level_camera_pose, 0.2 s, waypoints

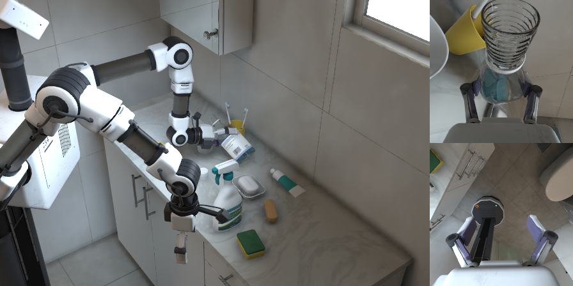R -74 1016 963, 0 100 0, -17 0 -99, 96. L 56 1232 1730, 90 28 34, 39 -86 -32, 70. Camera 1346, 0 59 81, 100 0 0
R482754491500600500483500401096 L514808682590528534539414468070

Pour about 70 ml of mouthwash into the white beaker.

L514808683590527534538413468058
